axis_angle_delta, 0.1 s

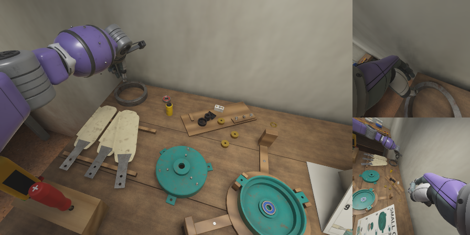R 460 -330 453, 1 1 -100, 61 79 1, 0, tips 33 78 94, 28 106 124, 6 40 64, -10 38 58. L 678 421 62, 0 0 -100, -58 -81 0, 30, tips 15 -24 125, 23 -70 126, 6 -69 126, -10 -40 66. Base. Head 17 49. Camera 168 23 489, 63 19 -75, 29 -96 0

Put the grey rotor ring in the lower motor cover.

right position: 0.0 0.0 0.0; thumb: 0.0 0.0 0.1; index: 0.1 0.3 -0.3; middle: 0.0 0.0 0.0; ring: 0.0 0.0 0.0
left position: 0.1 -0.1 -1.7; gripper: 3.0; thumb: 0.0 0.0 0.0; index: 0.0 0.0 0.0; middle: 0.0 0.0 0.0; ring: 0.0 0.0 0.0
base: 0.0 0.0 0.0
